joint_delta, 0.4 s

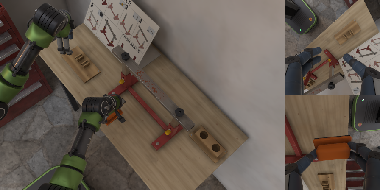R joints -35 11 72 -24 -48 -133, 519 57 118, 1 10 -99, -100 0 -1, 63, tips 0 -39 145, 12 42 146, -12 42 146. L joints 5 8 117 -24 -92 -148, 523 304 352, 0 0 -100, 71 71 -1, 49, tips 0 34 145, 12 -33 146, -12 -33 147. Torso joints 837. Base. Camera 299 -334 1270, 30 29 -91, 76 -65 4

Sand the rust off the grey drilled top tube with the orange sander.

R489494701500286494485t500531491i500474495m500473495 L500500499500500500501t500500500i500500500m500500500 B500500500
